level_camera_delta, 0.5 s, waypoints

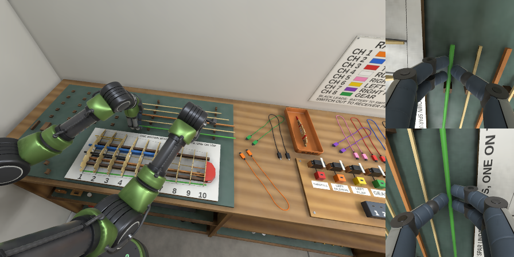R 28 607 457, 2 99 14, -13 14 -98, 2, tips 0 -10 145, 12 9 147, -12 9 147. L -220 608 493, 0 100 0, 14 0 99, 2, tips 0 10 145, 12 -9 148, -12 -9 146. Base. Camera 650, 3 79 62, 100 -4 0

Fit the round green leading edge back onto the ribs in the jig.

R498463497500500500498t500505498i500497499m500495498 L499462497500500500498t500495498i500506497m500503499 B500500500
